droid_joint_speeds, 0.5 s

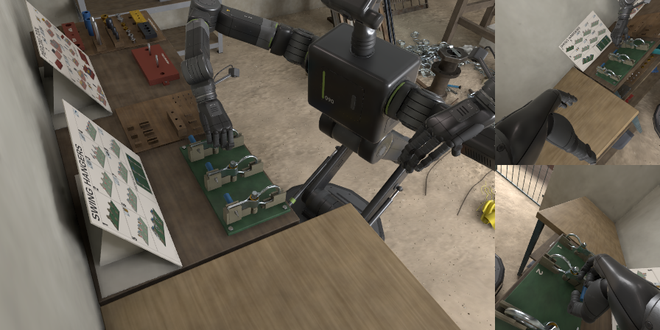R joints 125 52 -109 108 125 -48 -32, 476 -118 90, 1 8 -100, 24 97 8, 12, tips 17 28 106, 18 65 108, 6 43 74, -10 40 66, -22 39 59. L joints 128 80 -55 108 114 -109 12, 326 366 311, 0 0 -100, -87 49 0, 96, tips 15 12 123, 21 -106 124, 4 -106 125, -13 -107 122, -28 -104 102. Torso joints 170. Base. Camera 999 546 861, -48 -52 -71, -75 67 2

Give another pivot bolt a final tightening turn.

[-0.26, -0.36, 0.16, -0.32, 0.15, -0.14, -0.42, 0.88, 0.000, 0.000, 0.000, 0.000, 0.000, 0.000, 0.000, 0.000, 0.000, 0.000, 0.000, 0.000, 0.000, 0.000, 0.000, 0.00, 0.00, 0.00, 0.00, 0.00, 0.00, 0.00, 0.00, 0.000, 0.000, 0.000, 0.000, 0.000, 0.000, 0.000, 0.000, 0.000, 0.000, 0.000, 0.000, 0.000, 0.000, 0.000, 0.001, 0.000, 0.000, 0.000]
